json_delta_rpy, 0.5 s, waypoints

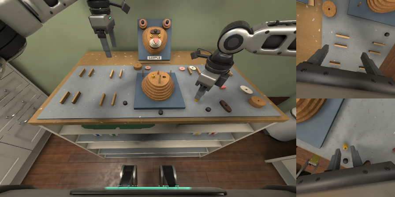R 391 -213 51, 0 -1 -100, 72 -70 0, 27. L 560 160 160, 0 0 -100, -100 0 0, 90. Base. Head 0 50. Camera 117 0 351, 64 0 -77, 0 -100 0

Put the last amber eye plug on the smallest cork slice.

{"right": {"position": {"x": 0.5, "y": 0.8, "z": -17.4}, "rotation": {"roll": 0.4, "pitch": 0.4, "yaw": 0.0}, "grip": 0.00}, "left": {"position": {"x": -0.1, "y": 0.1, "z": 0.1}}}
